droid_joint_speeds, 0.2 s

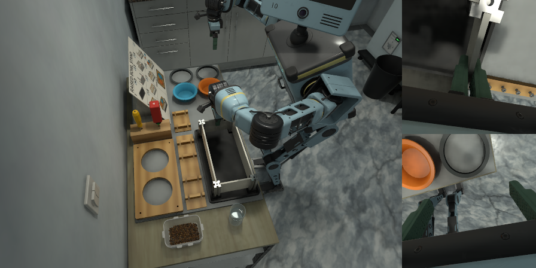R joints 126 67 -77 119 -76 106 -126, 415 -326 1054, 1 0 -100, 0 -100 0, 110. L joints 133 33 -111 111 99 -74 79, 456 130 920, 0 0 -100, 8 -100 0, 5. Torso joints 404. Base. Camera 600 867 1858, -5 -59 -81, -99 11 -2

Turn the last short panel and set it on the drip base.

[0.00, 0.00, 0.00, -0.01, 0.00, 0.00, 0.00, 0.00, -0.03, 0.00, -0.01, -0.01, -0.03, 0.01, 0.00, 1.00, -0.001, 0.000, 0.000, 0.00]
